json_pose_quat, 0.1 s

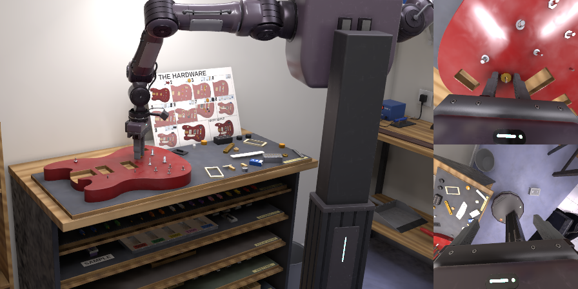R 305 -190 439, 0 1 -100, -51 -86 0, 110. L 277 573 73, 0 -1 -100, -93 38 -1, 31. Base. Camera -1466 696 714, 92 -21 -32, -20 -98 5
{"right": {"position": [0.305, -0.190, 0.439], "rotation": [0.003, -0.964, 0.266, 0.002], "gripper": 0.110}, "left": {"position": [0.277, 0.573, 0.073], "rotation": [0.001, 0.558, -0.830, 0.003], "gripper": 0.031}, "base": [0.000, 0.000, 0.000]}

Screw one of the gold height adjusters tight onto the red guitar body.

{"left": {"position": [0.277, 0.572, 0.073], "rotation": [0.000, 0.556, -0.831, 0.004], "gripper": 0.000}}
